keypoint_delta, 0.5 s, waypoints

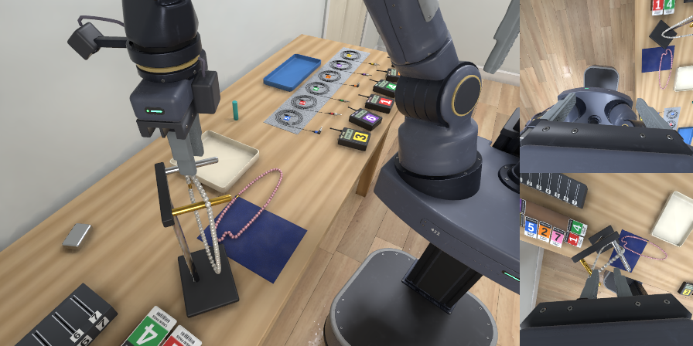R -95 268 304, 0 100 0, 12 0 99, 26. L 260 131 238, 0 100 0, -72 0 70, 110. Camera 592, -1 70 71, 100 2 0

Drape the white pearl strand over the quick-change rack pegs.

R537410519495501454506501547 L501500500499500500499500500
